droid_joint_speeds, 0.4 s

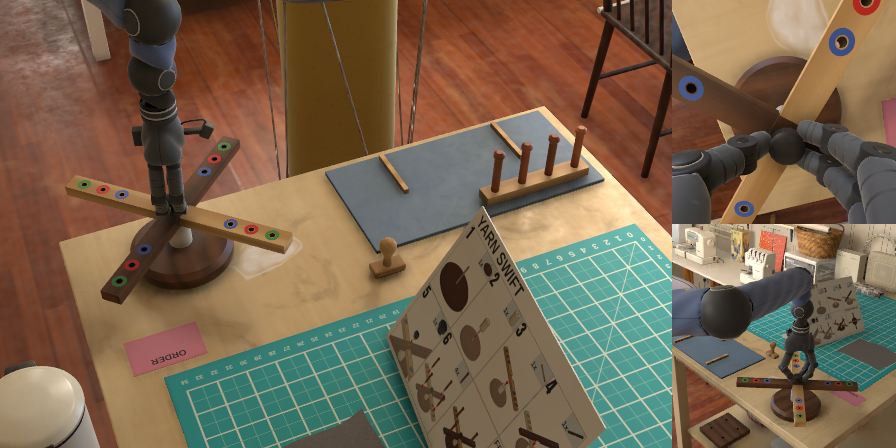R joints 108 51 -112 93 -82 10 136, 805 -433 1039, 0 0 -100, 100 -10 1, 23, tips 0 -23 176, 15 22 177, -15 23 178. Torso joints 739. Base. Camera 2104 -316 2163, -72 9 -69, 15 99 -2

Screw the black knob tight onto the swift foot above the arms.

[0.02, -0.01, -0.04, 0.00, 0.03, 0.02, 0.67, 0.81, 0.000, -0.047, 0.015, 0.000, 0.036, 0.009, 0.000, 0.041, 0.013, 0.001, 0.000, 0.000, 0.000]
